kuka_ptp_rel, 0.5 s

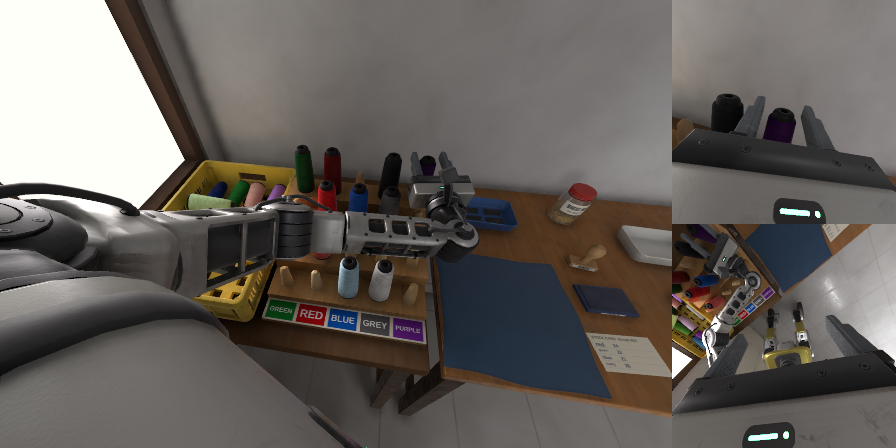R joints 151 14 -121 75 -32 99 -132, 396 -73 571, 0 0 -100, 0 -100 0, 110. L joints 50 10 -74 69 -47 -91 98, 623 149 257, 82 56 13, 57 -82 0, 51. Torso joints 474. Base. Head 34 48. Camera 105 44 585, 56 37 -74, 56 -83 0

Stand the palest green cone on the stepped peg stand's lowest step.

R: PTP_REL {A1 0.02, A2 -0.02, A3 0.02, A4 -0.24, A5 0.02, A6 0.20, A7 -0.10}
L: PTP_REL {A1 3.43, A2 17.86, A3 4.17, A4 27.03, A5 9.33, A6 -5.39, A7 -19.93}
SET_torso({t1 -1.2})
